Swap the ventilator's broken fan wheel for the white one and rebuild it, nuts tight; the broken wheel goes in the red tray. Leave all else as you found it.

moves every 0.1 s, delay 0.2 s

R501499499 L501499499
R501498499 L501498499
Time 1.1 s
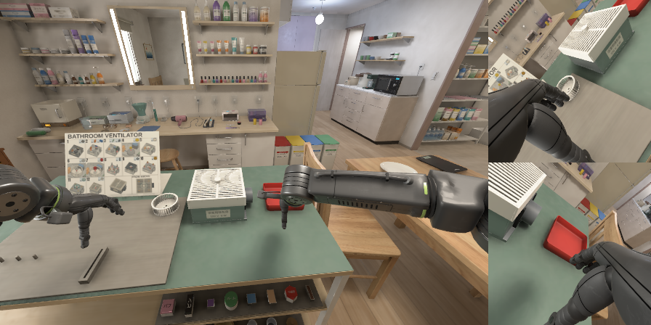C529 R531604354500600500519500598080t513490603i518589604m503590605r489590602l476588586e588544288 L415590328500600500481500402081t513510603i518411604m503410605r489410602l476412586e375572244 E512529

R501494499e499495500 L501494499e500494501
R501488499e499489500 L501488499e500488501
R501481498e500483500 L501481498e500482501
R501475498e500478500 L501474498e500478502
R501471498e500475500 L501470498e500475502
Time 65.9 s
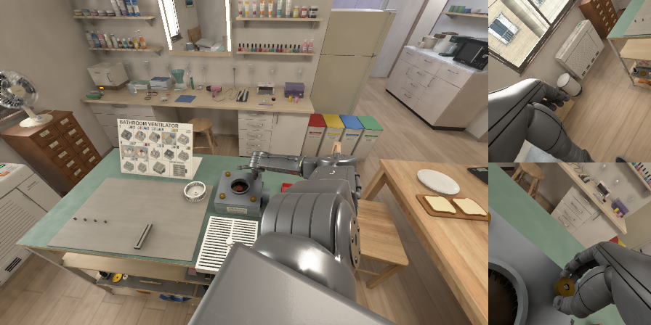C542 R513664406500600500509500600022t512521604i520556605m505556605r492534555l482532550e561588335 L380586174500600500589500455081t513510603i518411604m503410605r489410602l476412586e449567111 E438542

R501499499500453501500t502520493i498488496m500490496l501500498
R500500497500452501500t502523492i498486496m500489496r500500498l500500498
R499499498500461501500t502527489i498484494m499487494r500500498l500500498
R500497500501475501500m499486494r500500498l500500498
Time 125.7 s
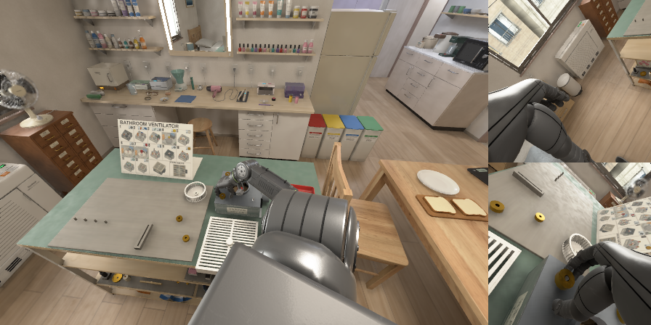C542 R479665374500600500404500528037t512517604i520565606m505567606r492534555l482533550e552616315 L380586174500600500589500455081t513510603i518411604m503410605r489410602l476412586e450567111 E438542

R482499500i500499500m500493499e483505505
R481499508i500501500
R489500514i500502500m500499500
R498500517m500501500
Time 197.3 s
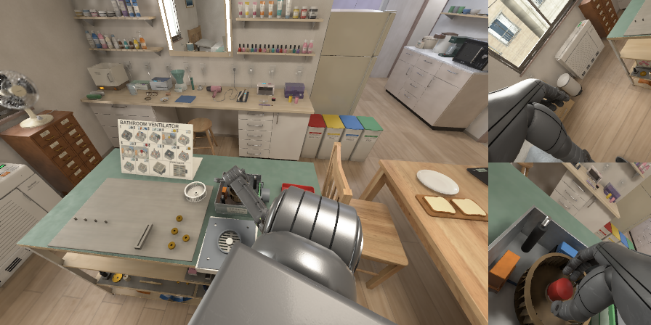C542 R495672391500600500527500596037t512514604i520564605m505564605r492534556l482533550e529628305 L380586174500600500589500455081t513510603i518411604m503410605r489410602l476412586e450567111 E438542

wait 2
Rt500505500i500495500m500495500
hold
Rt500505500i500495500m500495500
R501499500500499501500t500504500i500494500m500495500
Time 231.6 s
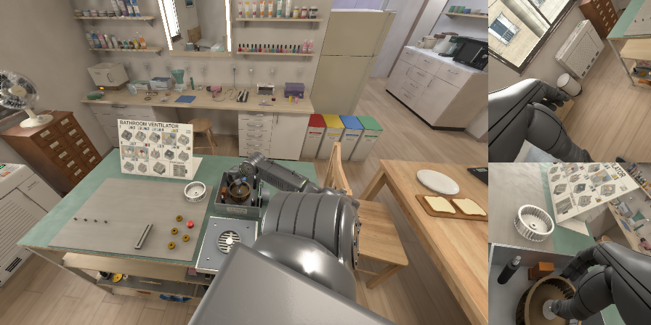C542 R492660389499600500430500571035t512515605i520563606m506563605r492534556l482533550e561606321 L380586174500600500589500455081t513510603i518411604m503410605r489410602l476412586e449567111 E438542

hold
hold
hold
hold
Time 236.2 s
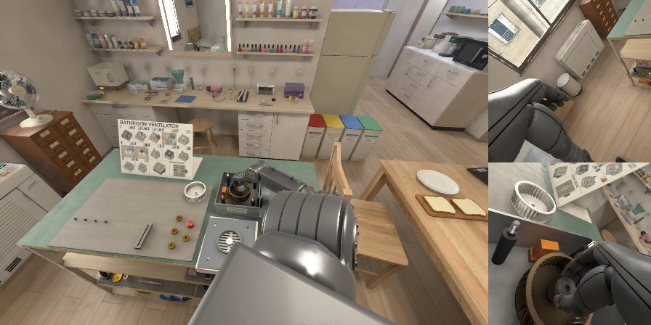C542 R494670391500600500431500573020t513522604i520555605m505556605r492534548l482534544e558609320 L380586174500600500589500455081t513510603i518411604m503410605r489410602l476412586e449567111 E438542

hold
hold
hold
R500492500
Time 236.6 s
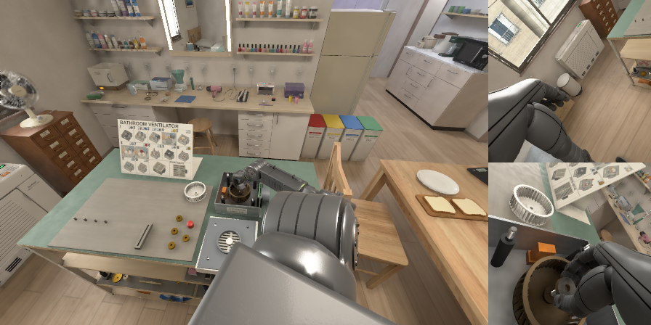C542 R494668391500600500431500573020t513522604i520555605m505556605r491535547l482535543e559608320 L380586174500600500589500455081t513510603i518411604m503410605r489410602l476412586e449567111 E438542

R499483499
R494473495
R487469489500499500500
R472475479500497500500
R460484470500495500500
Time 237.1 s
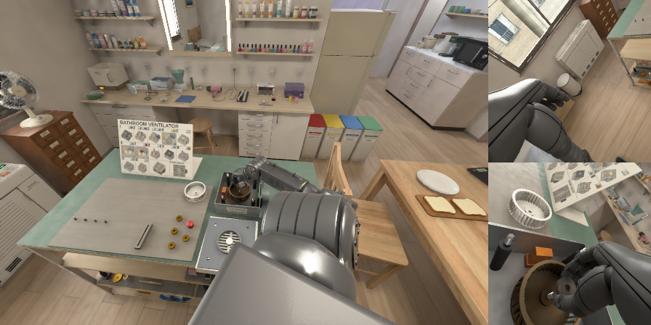C542 R494664390500600500431500573020t513522604i520555605m505556605r491535547l482535543e560607320 L380586174500600500589500455081t513510603i518411604m503410605r489410602l476412586e449567111 E438542

R451492463500494500500
R447497461500494501500
R446498460500494501500
R445500460500494501500
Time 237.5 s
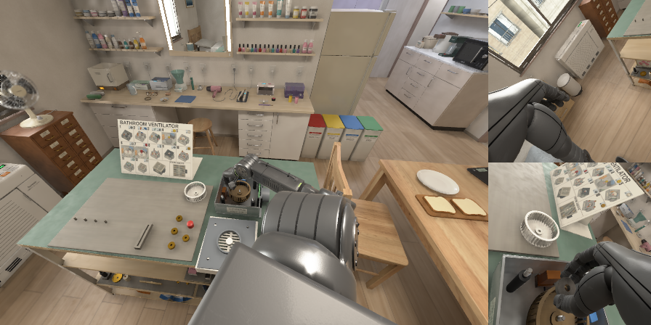C542 R480657381501600500428500569020t513522604i520555605m505556605r491535547l482535543e556610320 L380586174500600500589500455081t513510603i518411604m503410605r489410602l476412586e449567111 E438542

R446503460500494501500
R448510461500494501500
R451520463500493500500t500520494r500501500
R455529466500493500500
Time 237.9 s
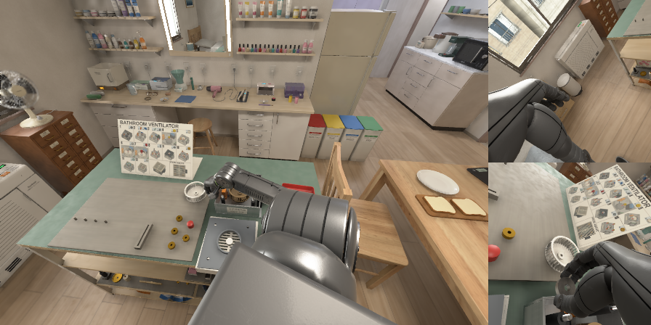C542 R463658368500600500423500564020t513522604i520555605m505556605r491535547l482535543e546616319 L380586174500600500589500455081t513510603i518411604m503410605r489410602l476412586e449567111 E438542

R461533471500494500500
R467531475500495501500
R476525481500496501500
R483518486
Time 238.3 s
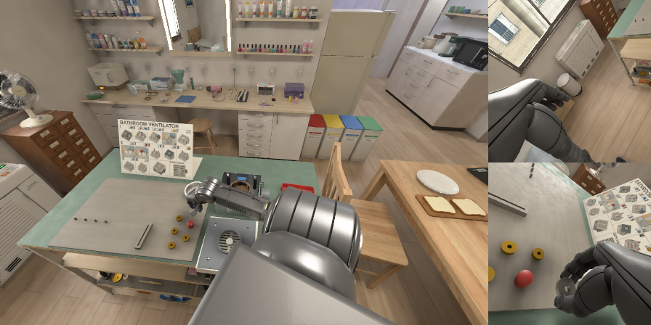C542 R450666358501600500419500559020t512522604i520554605m505556605r491536547l482535543e538621316 L380586174500600500589500455081t513510603i518411604m503410605r489410602l476412586e450567111 E438542

R491510492
R496505496
hold
hold
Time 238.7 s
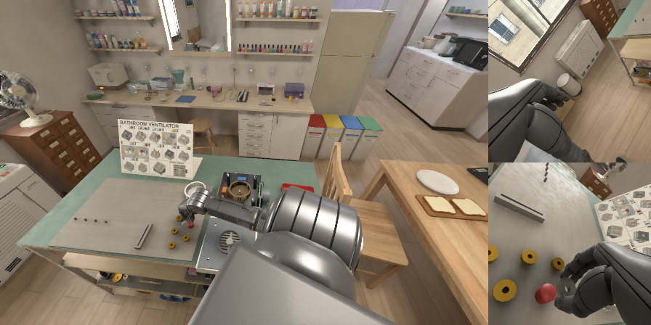C542 R443673353500600501417500556020t511522604i520554605m505556605r491536547l482535543e532624313 L380586174500600500589500455081t513510603i518411604m503410605r489410602l476412586e450567111 E438542

hold
hold
Rt503521493
R502499500
hold
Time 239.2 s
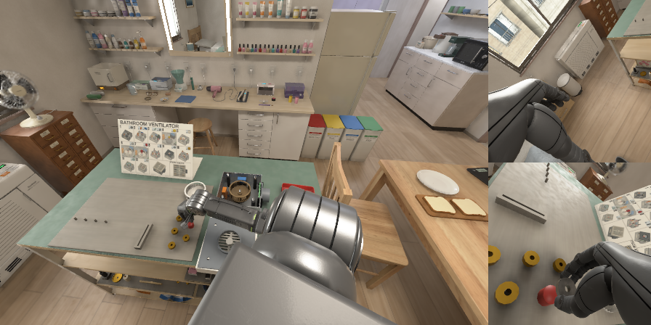C542 R442673352500600500417500556020t511522604i520554605m505556605r491536547l482535543e532624313 L380586174500600500589500455081t513510603i518411604m503410605r489410602l476412586e450567111 E438542

R502499501
hold
hold
hold
R500507499
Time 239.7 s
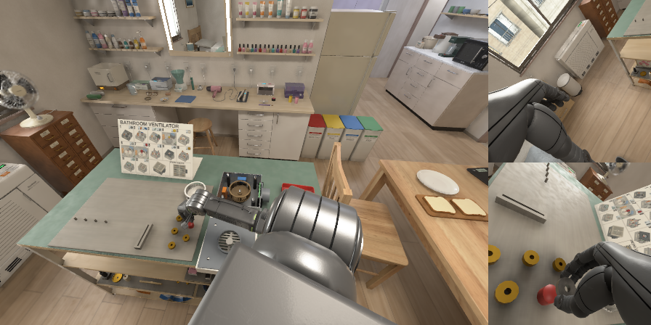C542 R442673352500600500417500556020t512522604i520554605m505556605r491536547l482535543e532624313 L380586174500600500589500455081t513510603i518411604m503410605r489410602l476412586e450567111 E438542

R498514499499499500500
R498517499
R499516500
R500514500
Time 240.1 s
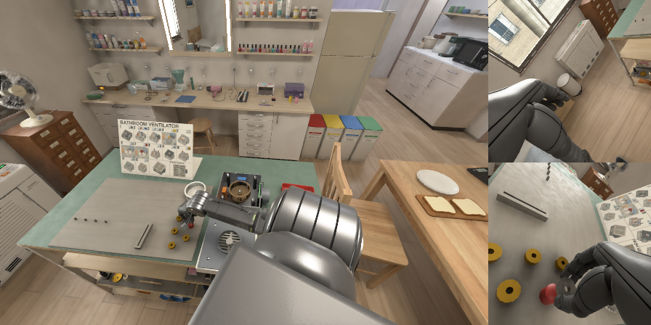C542 R442677352500600500417500556020t512522604i520554605m505556605r491536547l482535543e531625313 L380586174500600500589500455081t513510603i518411604m503410605r489410602l476412586e450567111 E438542

R501512500
hold
hold
R501501500
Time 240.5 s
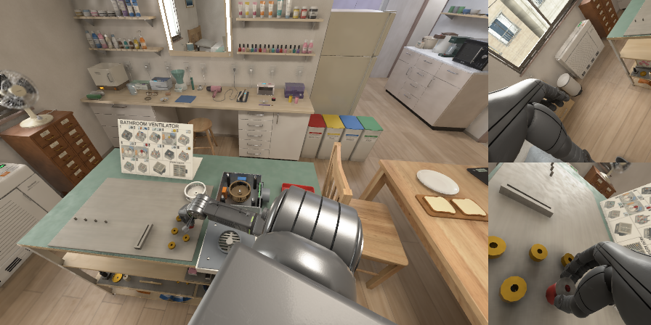C542 R442681352500600499417500556020t512522604i520554605m505556605r491536547l482535543e530625312 L380586174500600500589500455081t513510603i518411604m503410605r489410602l476412586e450567111 E438542

hold
hold
Rt502516496i499492498m500492497
Rt501505499i500497499m500497499
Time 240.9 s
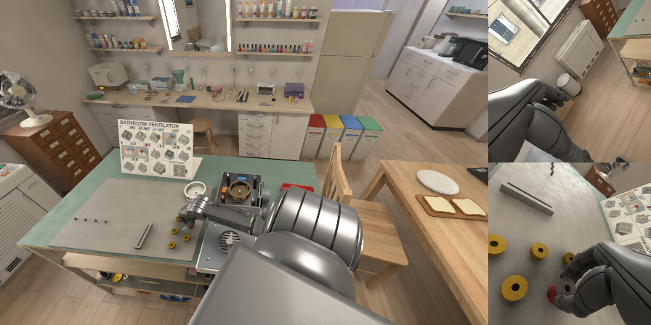C542 R442681352500600500417500556020t512522604i520554605m505556605r491536547l482535543e530625312 L380586174500600500589500455081t513510603i518411604m503410605r489410602l476412586e450567111 E438542

Rt500499500i500501500m500501500
Rt500499500
Rt500499500i500502500m500502500
Rt500498500i500502500m500503500
Rt500495500i500507500m500506500r500499501l500500501
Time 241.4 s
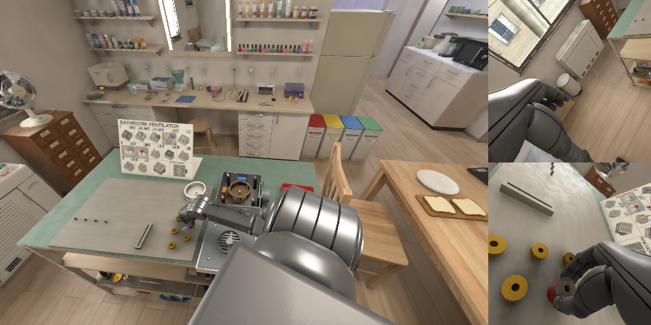C542 R442681352500600500417500556025t512519605i520556605m505558605r491536547l482535543e530625312 L380586174500600500589500455081t513510603i518411604m503410605r489410602l476412586e450567111 E438542

Rr500498503l501498502
R501499500t500497500m500502500r500499505l500499504
Rl500499503
Rr500500502
Rr500500502l500500501
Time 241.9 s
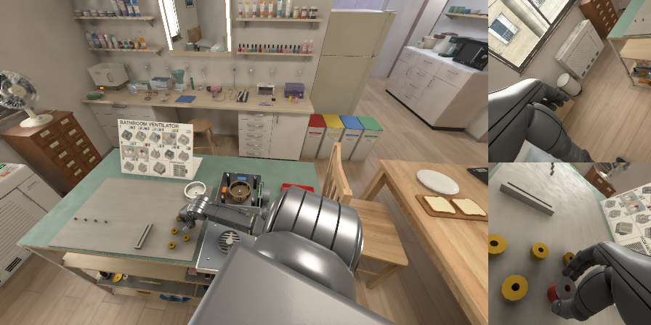C542 R442681352500600500417500556035t512515605i520563605m505563605r492534550l482533545e530625312 L380586174500600500589500455081t513510603i518411604m503410605r489410602l476412586e450567111 E438542

Rl501500501
Rr500500502l501500501
Rr500500502l500500501
Rl500500501
Rl500500501
R501496500r500500501l500500501
R501489500l500500501
R501480500
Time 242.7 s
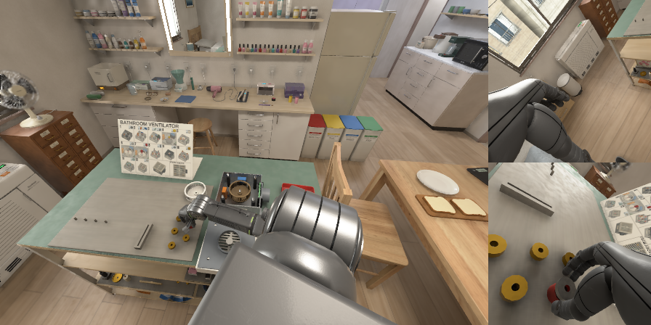C542 R442681352500600500417500556035t512515605i520563605m505563605r492534555l482533549e530625312 L380586174500600500589500455081t513510603i518411604m503410605r489410602l476412586e450567111 E438542

R501473500l501500501
R501471500
R501473500
R501479500
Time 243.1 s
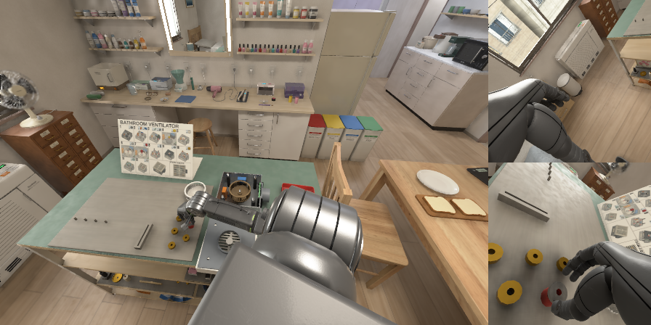C542 R442675352500600500417500556035t512515605i520563605m505563605r492534556l482533550e531625313 L380586174500600500589500455081t513510603i518411604m503410605r489410602l476412586e450567111 E438542

hold
hold
hold
R501499500
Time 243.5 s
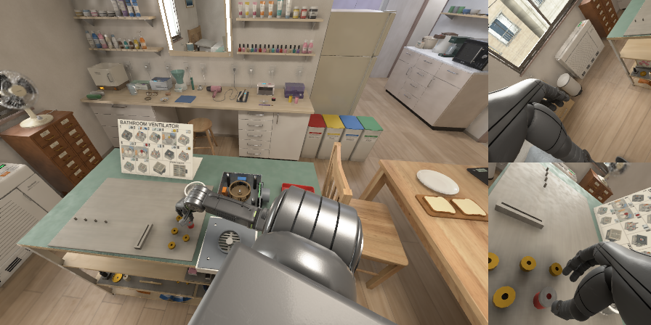C542 R442669352500600500417500556035t512515605i520563605m505563605r492534556l482533550e532623314 L380586174500600500589500455081t513510603i518411604m503410605r489410602l476412586e450567111 E438542

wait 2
Rt500495501i500508500m500503500r500500501
Rt500480500i500524497m500516499r500500510l500499504
Rt500466493i498533492m500530495r497521536l499505524
Rt500462485i498536486m499540487r496555539l495533538
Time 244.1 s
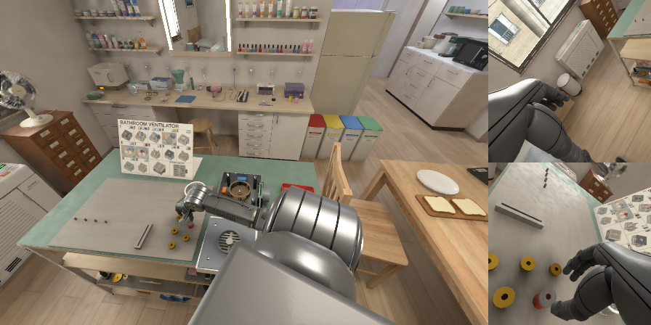C542 R442669352500600500417500556041t512512605i520567606m505565605r492534556l482533550e532623315 L380586174500600500589500455081t513510603i518411604m503410605r489410602l476412586e450567111 E438542

Rt499473486i498526487m498530489r495575518l492567519
Rt501486490i499514491m499517492r500557497l492564498
Rt501495494m499508495r502527490l495540482
Rt501498497r502509495l500513489
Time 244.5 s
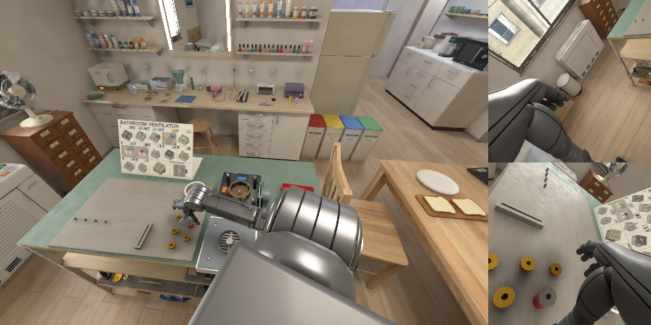C542 R442669352500600500417500556080t512471592i518609591m504607594r487602593l475591583e532623315 L380586174500600500589500455081t513510603i518411604m503410605r489410602l476412586e450567111 E438542

R502498501t500502501i500497503m500496503r501498502l502501499
R506494503500501500500t500504504i500495504r501496504
R511487507500502500500t500504504i500495504
R519479513500504500500t500501501i500499501m500500499r500498502
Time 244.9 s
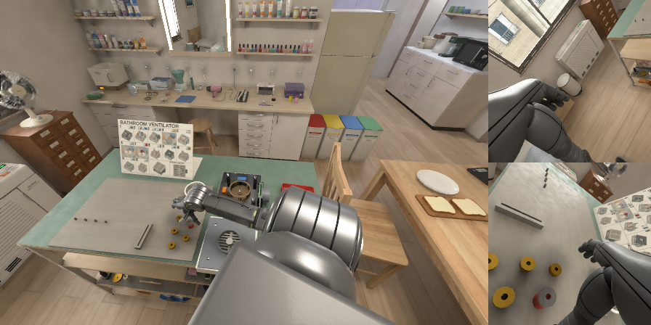C542 R442668352500600500417500556080t513470590i518609591m503608593r489608590l475602573e532623315 L380586174500600500589500455081t513510603i518411604m503410605r489410602l476412586e450567111 E438542

R526472519500505500500t500505503i500497502m500499500
R537473526500507500500t500501501i500499501m500500501
R545477532500508500500t500503502i500496502m500498502e531486507
R552485537500508500500t500499500i500501500m500500501e534485504
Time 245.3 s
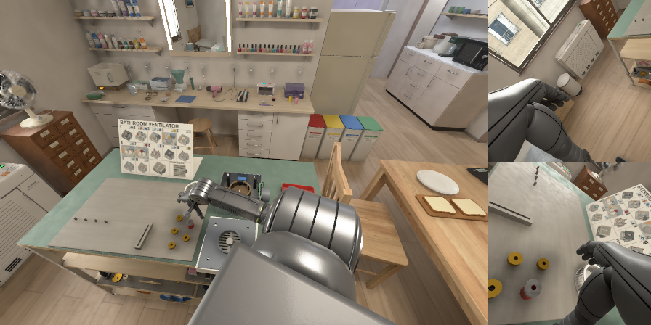C542 R449660358500600500420500560080t513475594i518604595m503605595r489605593l475601575e538620317 L380586174500600500589500455081t513510603i518411604m503410605r489410602l476412586e450567111 E438542

R555491539500508500500i500501500
R557495540500508500500
R557497540501508499500
R557497540501508499500
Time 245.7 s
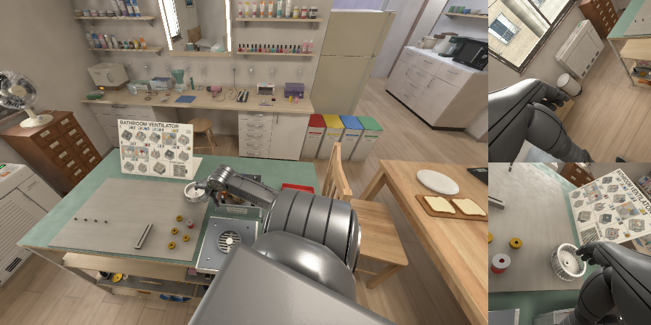C542 R466657370499600499426500567080t513475595i518605595m503605596r489605593l475601575e549615319 L380586174500600500589500455081t513510603i518411604m503410605r489410602l476412586e450567111 E438542

R555497539501508499500
R551497536500508500500
R545498532500507500500
R535498525500506500500
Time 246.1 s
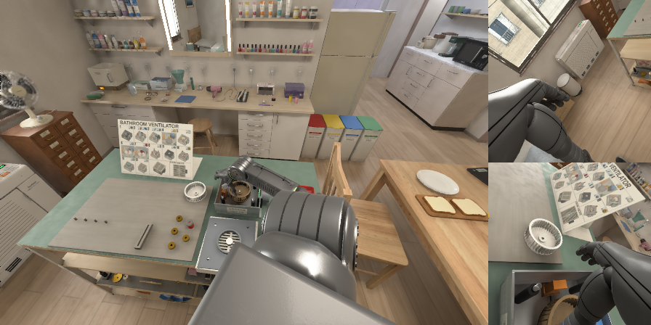C542 R484656383500600500432500574080t513474595i518605595m503605596r489605593l475601575e558610319 L380586174500600500589500454081t513510603i518411604m503410605r489410602l476412586e449567111 E438542

R526498518
R515499510
R508499504501501499500
R503499501
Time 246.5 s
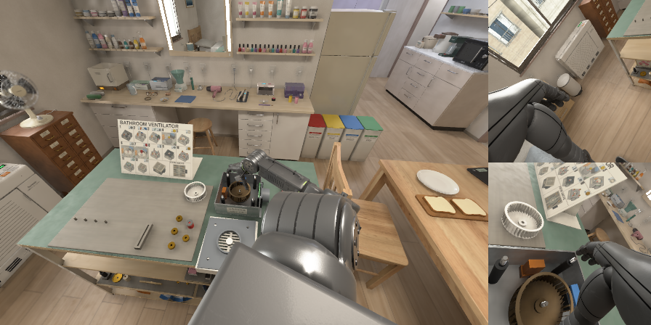C542 R493656390499600499436500577080t513474595i518605595m503605596r489605593l475601575e560608320 L380586174500600500589500455081t513510603i518411604m503410605r489410602l476412586e449567111 E438542

hold
hold
hold
hold
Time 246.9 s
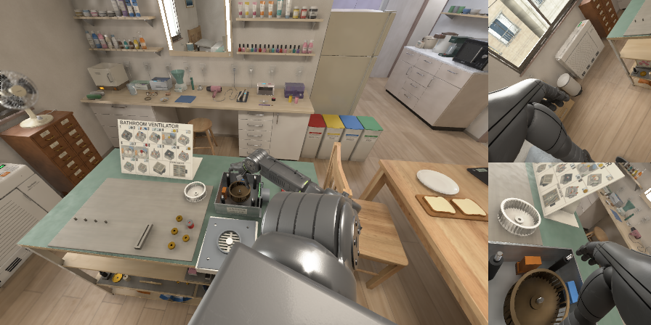C542 R494655391500600500436500577080t513474595i518605595m503605596r489605593l475601575e561607320 L380586174500600500589500455081t513510603i518411604m503410605r489410602l476412586e449567111 E438542

hold
R500500499
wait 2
R500507500
R500515500
R500525499
R500532499
R501533499
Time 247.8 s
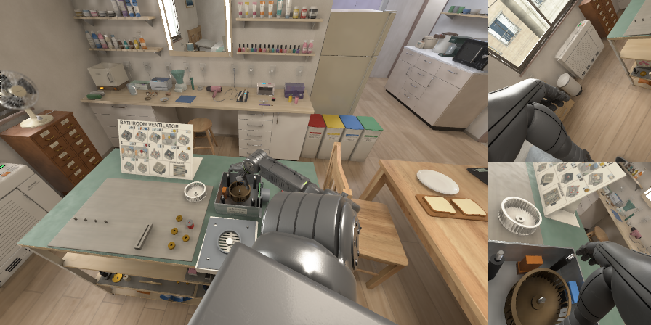C542 R493658391500600500436500577080t513474595i518605595m503605596r489605593l475601575e560609319 L380586174500600500589500455081t513510603i518411604m503410605r489410602l476412586e449567111 E438542

R501530499
R501525499
R501520499
R500513499
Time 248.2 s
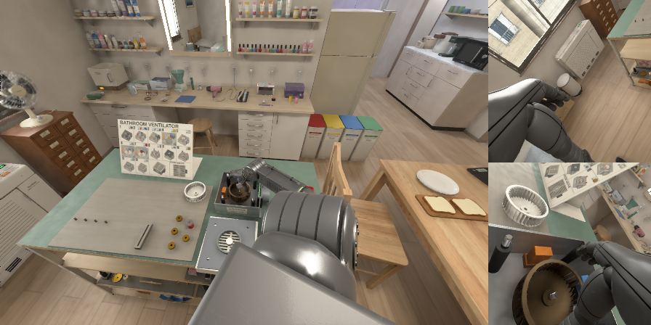C542 R493669391500600500436500577080t513474594i518605595m503605596r489605593l475601575e557612318 L380586174500600500589500455081t513510603i518411604m503410605r489410602l476412586e449567111 E438542

hold
hold
hold
hold
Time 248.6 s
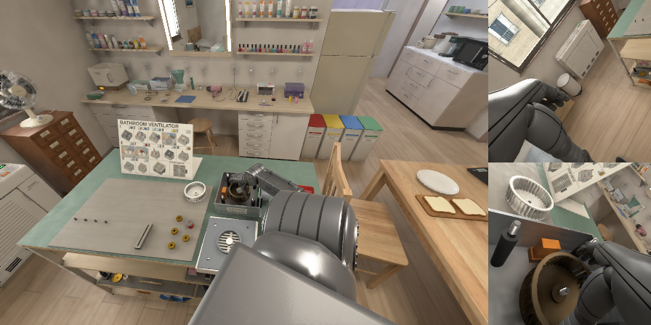C542 R493673390500600500436500577080t513474594i518605595m503605596r489605593l475601575e556612318 L380586174500600500589500455081t513510603i518411604m503410605r489410602l476412586e449567111 E438542

Rt500505503i500492505m500494504r500494504l501498503
hold
Ri500492505m500494504r500494504l501497503
Ri500494503m500494503r500495503l500496504
Ri500494503m500494503r500495503l500496504
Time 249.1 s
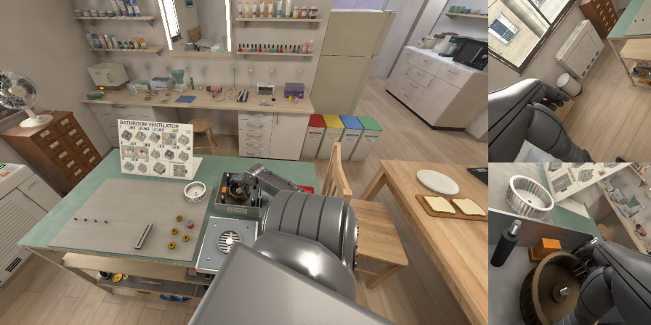C542 R493673390500600500436500577080t513478597i518598599m503600600r489600596l476599577e556613318 L380586174500600500589500455081t513510603i518411604m503410605r489410602l476412586e449567111 E438542

Ri500499500m500495503r500495503l500496504
Rt500497498m500496503r500495503l500495503
Rt500501500i500499500m500500499r500495503l500495503
Rt500507503i500496502m500499499l500495504
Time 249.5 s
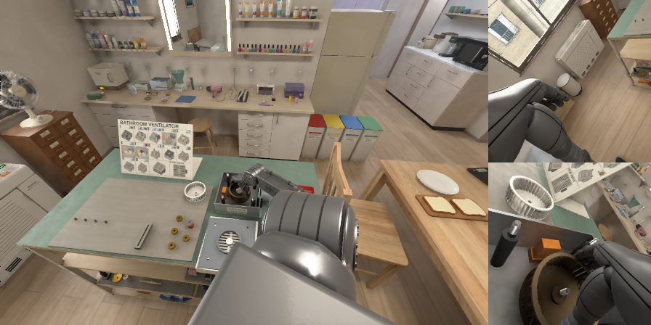C542 R493673390500600500436500577080t513478597i518595601m503594603r490593600l476593582e556613318 L380586174500600500589500455081t513510603i518411604m503410605r489410602l476412586e450567111 E438542

Rt500514506i500492503m500497500
Rt500516506i500491503m500495501r500496501
Rt500513504i499491503m500494501r500495501
R501497500t499513504i499490504m500493502r500494501l500499501
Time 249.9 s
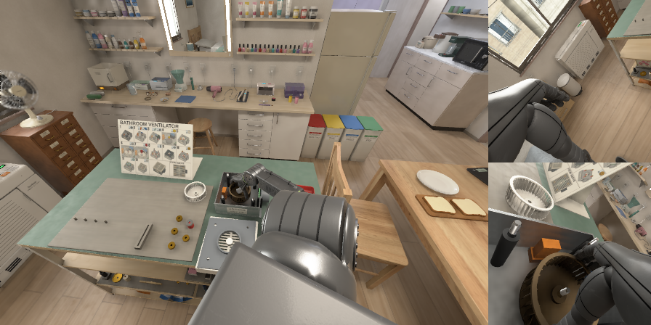C542 R493673390500600500436500577080t513482599i518594601m503594603r489592602l476589585e556613318 L380586174500600500589500455081t513510603i518411604m503410605r489410602l476412586e449567111 E438542

R501491500
R501485500t496511503i500488504m501492502r501495501
R500480500r501496501
R500478500
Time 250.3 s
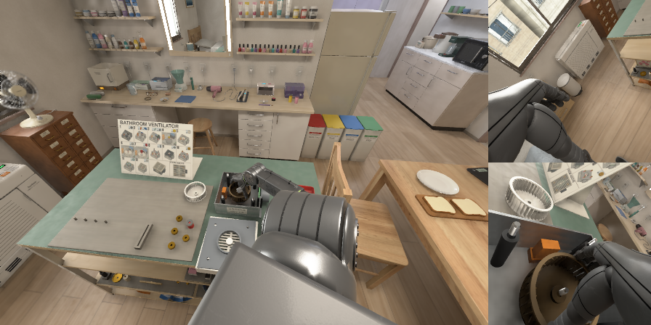C542 R494671390500600500436500577080t515483600i518594602m503594603r489591601l476587586e557612318 L380586174500600500589500455081t513510603i518411604m503410605r489410602l476412586e450567111 E438542

R500477500t495511503
R501477500
R501477500
R500475500
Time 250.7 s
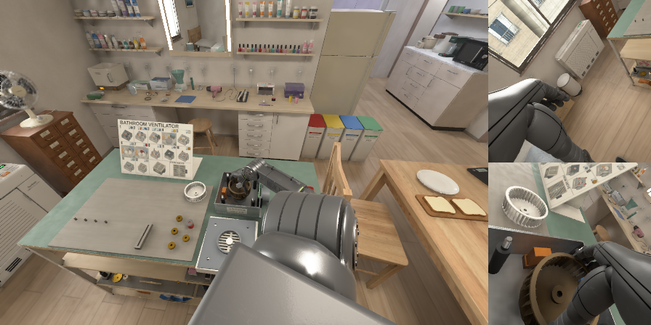C542 R493664390500600500436500577080t513483600i518593602m503594603r489591601l476587586e559610319 L380586174500600500589500455081t513510603i518411604m503410605r489410602l476412586e449567111 E438542

R500471499
R501470499
R501472499t498511503i498490503
R501480499
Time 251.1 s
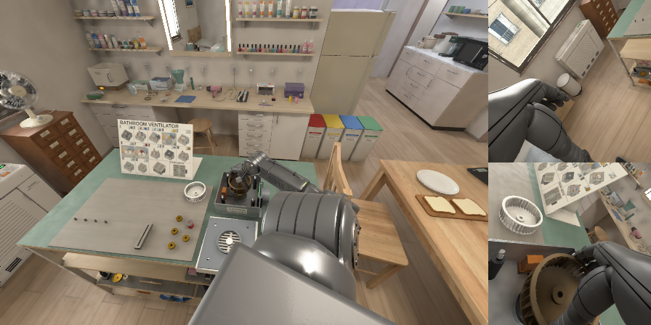C542 R493656390500600501437500577080t512482600i519593602m503594603r489591601l476587586e560608319 L380586174500600500589500455081t513510603i518411604m503410605r489410602l476412586e449567111 E438542

R500488499
R500495500
Rt498510502r501495502
hold
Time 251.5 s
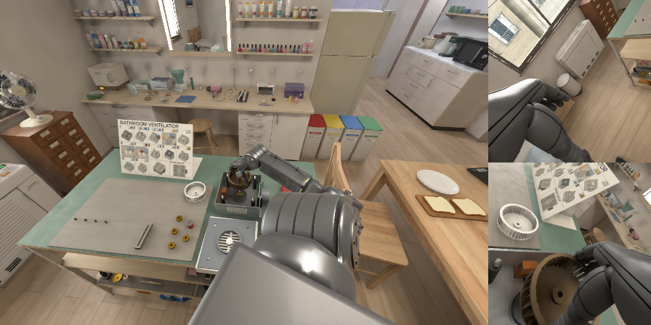C542 R493650390500600500436500577080t512483600i518593602m503594603r489591601l476587586e562606320 L380586174500600500589500455081t513510603i518411604m503410605r489410602l476412586e449567111 E438542

hold
Rt498508502r501492502 B500500499
B499502491
B497504475
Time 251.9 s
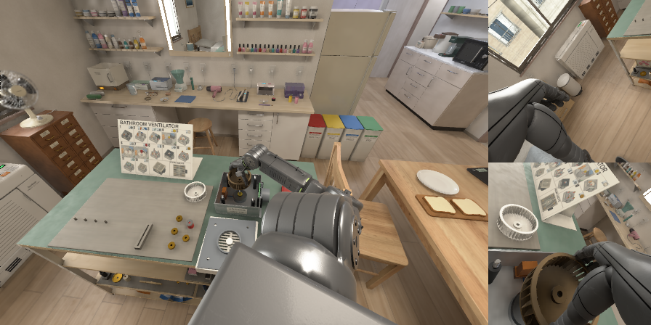C542 R493650390500600500436500577080t513483600i518594602m503594603r489591602l476587586e562606321 L380586174500600500589500455081t513510603i518411604m503410605r489410602l476412586e449567111 E438542

B495507458
B493510445
B492512437
B492512434
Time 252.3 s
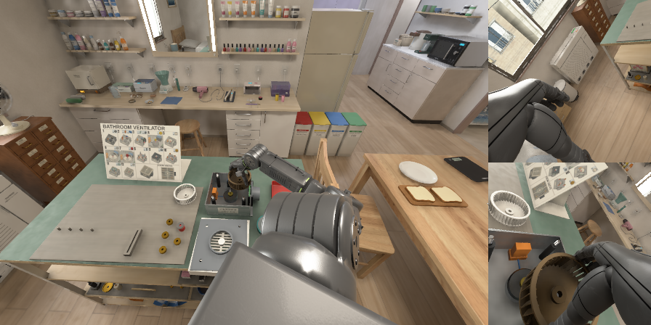C542 R493650390500600500436500577080t513483600i518593602m503594603r489591602l476587586e560606322 L380586174500600500589500455081t513510603i518411604m503410605r489410602l476412586e452567110 E438542

B493511437
B494509446
B495507459
B497504476
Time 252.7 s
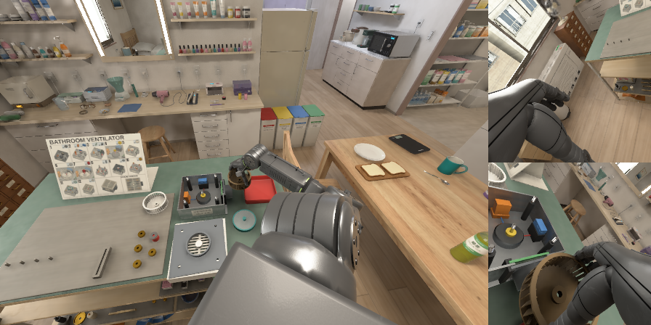C542 R493650391500600500436500577080t513483600i518593602m503594603r489591602l476587586e561606321 L380586174500600500589500455081t513510603i518411604m503410605r489410602l476412586e449567112 E438542

B499501488
B501499485
B502498469
B503496452
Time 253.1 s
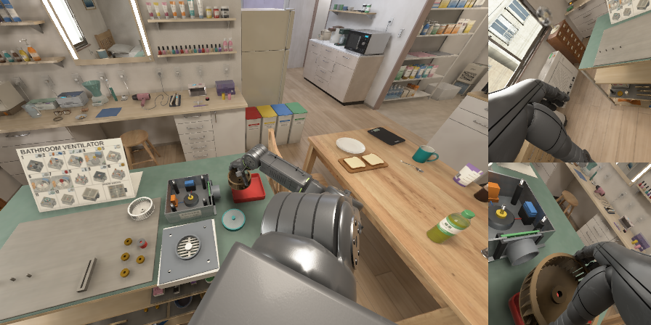C542 R493650391500600500436500577080t514483600i518593602m503594603r489591602l476587586e561606321 L380586174500600500589500455081t513510603i518411604m503410605r489410602l476412586e450567111 E438542

Rt496509502i499489503r501492502 B504495441
B504494435
B504495435
B504495440
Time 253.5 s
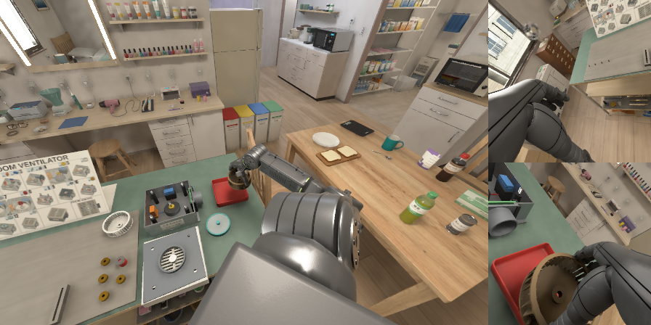C542 R493650390500600500436500577080t513483600i518593602m503593603r489591602l476587586e559606321 L380586174500600500589500454081t513510603i518411604m503410605r489410602l476412586e452567109 E438542

B503496450
B502497465
B501499483
hold
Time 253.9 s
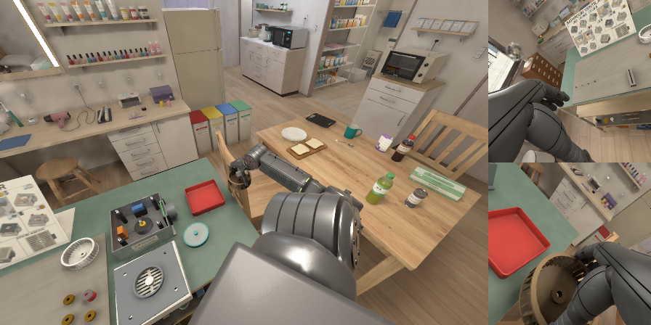C542 R493650390500600500436500577080t513483600i518593602m503593603r489591602l476587586e560606321 L380586174500600500589500455081t513510603i518411604m503410605r489410602l476412586e451567110 E438542

Rm501492501
hold
hold
hold
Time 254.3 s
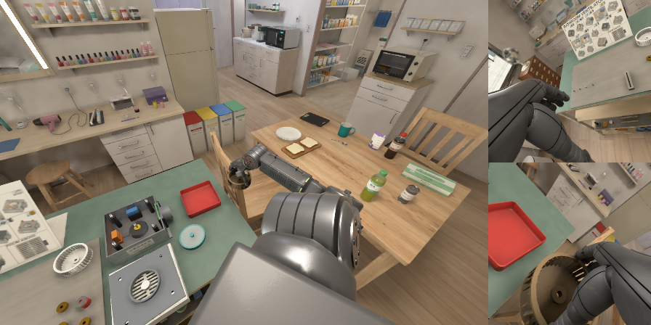C542 R493650390500600500436500577080t513483600i518593602m503593603r489591602l476587586e562606321 L380586174500600500589500455081t513510603i518411604m503410605r489410602l476412586e449567111 E438542

R493503500
R483506500500499500500
R469512499
R457517499500498500500
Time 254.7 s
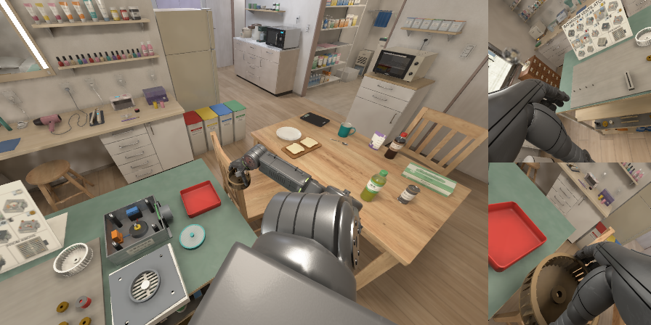C542 R491651390500600500436500577080t513483600i518593602m503593603r489591602l476587586e560606321 L380586174500600500589500455081t513510603i518411604m503410605r489410602l476412586e449567111 E438542

R446521499500498500500
R439524500500498500500
R435525500501497500500
R434525499501497501500
